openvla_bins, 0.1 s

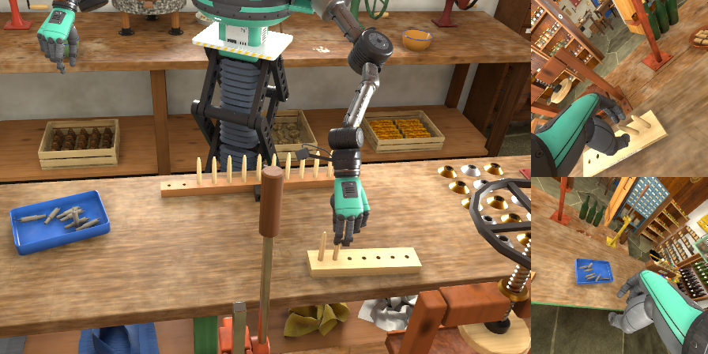R -511 -289 1334, -5 81 59, -22 57 -79, 19, tips 15 23 125, 15 70 125, 6 44 74, -10 41 66, -21 39 59. L 170 132 1197, -4 80 60, -11 -60 79, 26, tips 15 -26 124, 24 -67 125, 6 -68 125, -10 -40 66, -22 -39 59. Base. Camera 913, 6 -81 -59

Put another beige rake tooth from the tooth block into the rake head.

128 128 128 128 128 128 48 128 128 128 128 128 128 128 128 128 128 128 128 128 128 128 128 133 132 128 128 128 57 128 128 128 128 129 128 128 128 128 128 127 127 128 128 128 128 128 128
